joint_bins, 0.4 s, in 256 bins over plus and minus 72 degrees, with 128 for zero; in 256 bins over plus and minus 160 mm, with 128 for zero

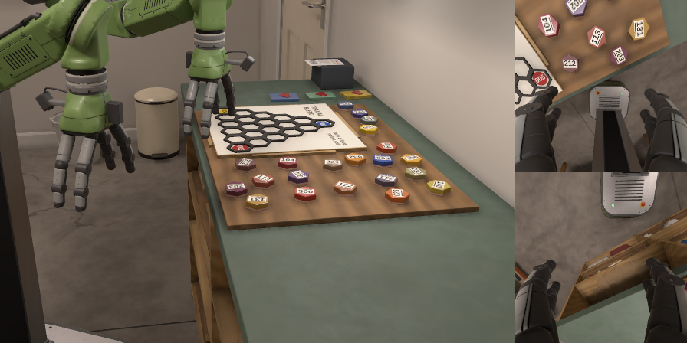R joints 7 -40 78 78 111 159 13, 393 -239 147, 0 0 -100, 0 100 0, 126, tips 18 -74 147, 18 74 147, -18 74 147, -18 -74 147. L joints -15 -29 87 52 125 142 -131, 449 99 147, 0 0 -100, 0 -100 0, 126, tips 18 71 147, 18 -71 147, -18 -71 147, -18 71 147. Torso joints 789. Base. Camera 902 -1003 554, -28 87 -40, 95 31 2

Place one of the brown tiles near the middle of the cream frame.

128 128 128 128 128 128 128 255 128 128 128 128 128 128 128 128 128 128 128 128 131 129 128 127 129 127 125 192 128 121 128 128 140 128 128 140 128 128 116 128 128 128 128 128
